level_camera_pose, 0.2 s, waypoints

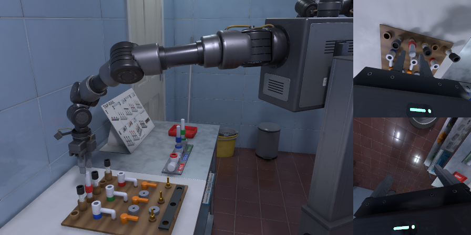R 593 232 1409, 0 100 0, -93 0 -37, 110. L -346 523 933, 0 100 0, 23 0 97, 34. Camera 682, 0 33 94, 100 1 0
R648558602500600500407500463110 L414631483500600500523500597034

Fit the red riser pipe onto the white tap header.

L414633483
